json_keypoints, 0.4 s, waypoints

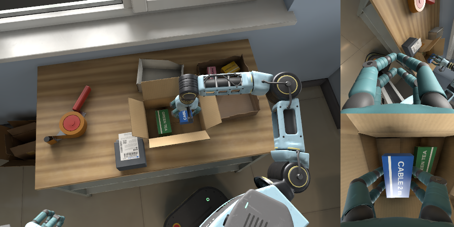R 485 -192 133, 0 0 -100, 51 86 0, 49, tips 19 -31 131, 19 34 131, -19 34 131, -19 -32 131. L 430 391 269, 25 -52 -82, 36 -73 58, 0, tips 19 5 130, 19 -8 131, -19 -7 130, -19 6 130. Base. Camera 214 115 1156, 27 -23 -93, -64 -77 0
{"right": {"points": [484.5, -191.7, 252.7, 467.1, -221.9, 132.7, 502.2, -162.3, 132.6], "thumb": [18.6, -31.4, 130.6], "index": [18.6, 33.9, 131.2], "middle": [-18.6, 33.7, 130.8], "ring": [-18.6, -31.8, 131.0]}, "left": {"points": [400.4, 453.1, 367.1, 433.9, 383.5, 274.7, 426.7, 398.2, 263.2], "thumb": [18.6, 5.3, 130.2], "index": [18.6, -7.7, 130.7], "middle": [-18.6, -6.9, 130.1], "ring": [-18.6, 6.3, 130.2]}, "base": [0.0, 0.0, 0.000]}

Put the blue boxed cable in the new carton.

{"right": {"points": [489.8, -195.9, 170.8, 476.2, -219.8, 50.9, 504.0, -172.6, 50.8], "thumb": [18.6, -21.5, 129.2], "index": [18.6, 18.2, 128.5], "middle": [-18.6, 18.0, 128.0], "ring": [-18.6, -18.7, 128.4]}, "left": {"points": [400.8, 452.8, 367.1, 434.3, 383.3, 274.6, 427.1, 398.0, 263.1], "thumb": [18.6, 3.3, 129.3], "index": [18.6, -4.6, 128.9], "middle": [-18.6, -3.7, 128.7], "ring": [-18.6, 2.6, 128.8]}, "base": [-0.1, 0.1, 0.000]}
